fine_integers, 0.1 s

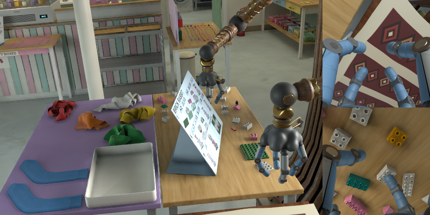R 539 -177 63, -1 0 -100, 99 -16 -1, 60, tips 0 -40 179, 146 0 158, 0 40 178, -146 0 158. L 449 692 160, 0 0 -100, -99 15 0, 60, tips 0 40 179, 40 0 179, 0 -40 179, -40 0 179. Base. Camera 858 1739 909, -2 -91 -41, -99 6 -8
53873,-17723,6259,-23863,-20374,76,6024,0,-4026,17913,14602,2,15752,0,3959,17844,-14602,2,15753,44913,69180,15998,20494,-23810,-25,6032,0,3994,17859,3988,0,17917,0,-3997,17898,-3985,0,17916,0,0,0

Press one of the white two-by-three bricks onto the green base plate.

53851,-17746,6200,-23860,-20373,74,6012,0,-4009,17909,14622,2,15787,0,3994,17855,-14620,2,15788,44907,69200,15971,20488,-23801,-27,6035,0,3990,17861,4023,0,17928,0,-4019,17930,-4020,0,17928,-4,-2,1
